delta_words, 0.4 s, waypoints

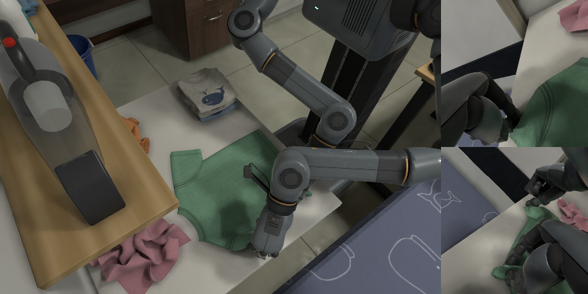R 218 741 377, 1 100 0, -70 1 -72, 0, tips 17 39 121, 24 55 122, 6 44 72, -13 40 64. L 93 740 229, 0 100 1, 34 -1 94, 0, tips 9 -52 117, 23 -37 117, 6 -46 63, -14 -42 56. Base. Camera 1496, 0 82 57, 100 0 0

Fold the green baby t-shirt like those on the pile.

R left 2 down 2 near 2 tipaway 0t503521492i499482492m500500495r500500495 L right 0t511483491i499512491m500501500r500500501 B500500500
